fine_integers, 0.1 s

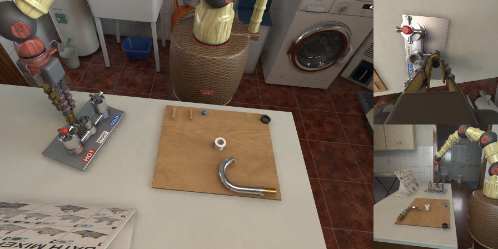R 491 -477 126, -1 0 -100, -19 -98 0, 21. Camera 952 -96 686, -60 1 -80, -5 100 5
49132,-47696,12575,-31229,3056,86,2149

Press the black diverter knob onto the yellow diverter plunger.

49037,-47558,11440,-31206,3054,148,1056
